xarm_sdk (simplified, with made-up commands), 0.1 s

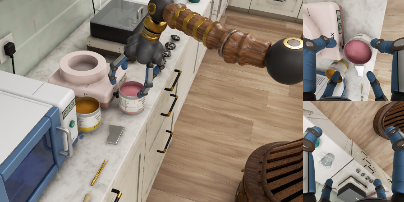R 558 -414 1231, 0 0 -100, 0 100 0, 195, tips 0 -110 179, 109 0 179, 0 109 179, -109 0 179. L 789 432 979, 28 5 -96, -68 -70 -23, 121, tips 0 70 179, 70 0 179, 0 -70 179, -69 0 179. Camera 445 1401 1711, 21 -75 -63, -95 -32 6
right.set_servo_cartesian([557.7, -414.2, 1231.2, -179.9, -0.1, 180.0])
right.set_gripper_position(850)
right.move_thumb(0.0, -109.6, 178.9)
right.move_index(109.4, 0.0, 179.0)
right.move_middle(0.0, 109.4, 179.0)
right.move_ring(-109.4, 0.0, 179.0)
left.set_servo_cartesian([789.2, 432.3, 978.9, -166.7, -9.3, -46.1])
left.set_gripper_position(525)
left.move_thumb(0.0, 70.2, 178.8)
left.move_index(69.9, -0.2, 178.9)
left.move_middle(-0.2, -70.1, 179.1)
left.move_ring(-69.5, -0.1, 178.9)

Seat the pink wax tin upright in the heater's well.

right.set_servo_cartesian([557.8, -414.0, 1231.2, -179.9, -0.1, 180.0])
left.set_servo_cartesian([787.3, 429.4, 977.8, -167.1, -9.2, -46.1])
left.set_gripper_position(527)
left.move_thumb(0.0, 70.4, 178.8)
left.move_index(70.3, -0.2, 178.9)
left.move_middle(-0.3, -70.6, 179.1)
left.move_ring(-69.0, -0.1, 178.9)
